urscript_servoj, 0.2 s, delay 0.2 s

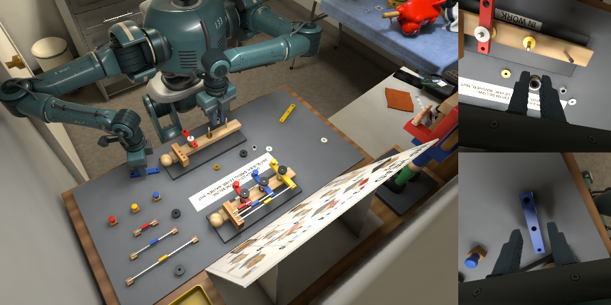R joints 109 92 -115 137 85 -86 -24, 285 -340 908, 0 0 -100, -93 36 0, 34. L joints 101 1 -85 99 -79 94 -78, 327 -84 1015, 1 1 -100, -4 100 1, 15. Torso joints 367. Base. Camera 857 -430 1699, -48 36 -80, 58 82 2
servoj([1.8966, 1.6041, -1.9996, 2.3907, 1.4887, -1.5074, -0.4139]) # right
rq_move(177) # right
servoj([1.7569, 0.0130, -1.4793, 1.7328, -1.3820, 1.6408, -1.3639]) # left
rq_move(221) # left
set_torso([0.367])
set_base([0.000, 0.000, 0.0000])

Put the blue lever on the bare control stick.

servoj([1.8974, 1.6031, -1.9991, 2.3912, 1.4890, -1.5075, -0.4113]) # right
servoj([1.7607, -0.0458, -1.4662, 1.7392, -1.3698, 1.6349, -1.3440]) # left
rq_move(255) # left
